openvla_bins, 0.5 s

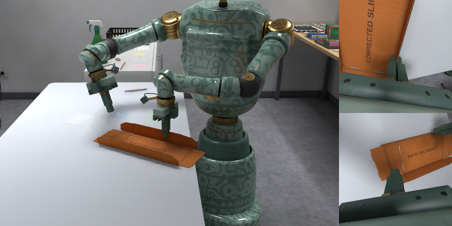R -228 -16 1469, 30 93 20, 82 -15 -55, 0. L -13 81 1451, 1 93 37, 49 -32 81, 1. Base. Camera 1405, 0 -93 -37

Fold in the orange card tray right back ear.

116 160 86 128 128 129 0 128 128 128 128 128 128 0 128 128 128
